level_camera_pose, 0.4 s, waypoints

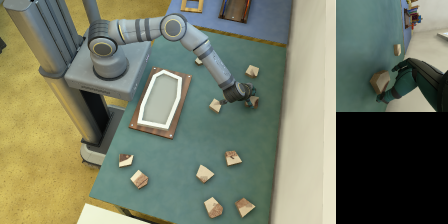R 362 995 624, 55 82 -17, 28 0 96, 47, tips 13 -2 105, 13 80 106, 5 37 62. Base. Camera 1025, 0 87 49, 100 0 0
R591749406555582483528500596047t500500500i500500500m500500500 B500500500

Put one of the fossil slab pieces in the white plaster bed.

R590755406555582483528500596047
